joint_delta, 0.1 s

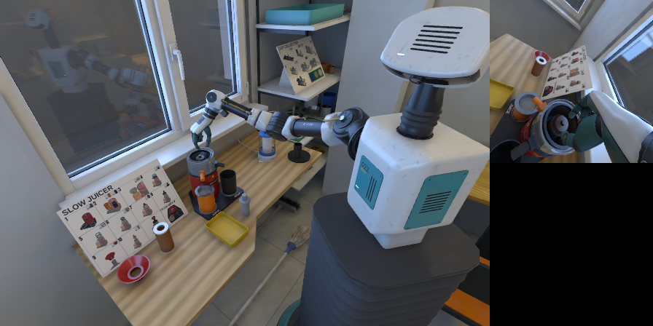R joints 42 58 59 71 -86 -46, 476 -620 290, 1 1 -100, 92 38 1, 16, tips 15 25 124, 15 69 125, 7 44 74, -10 40 66, -21 39 60. Torso joints 399. Base. Camera 423 413 884, -11 -81 -57, -98 17 -5

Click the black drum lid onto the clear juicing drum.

R500500499500500500505t499495501i500506501m499501506r500500500l499500499 B500500500
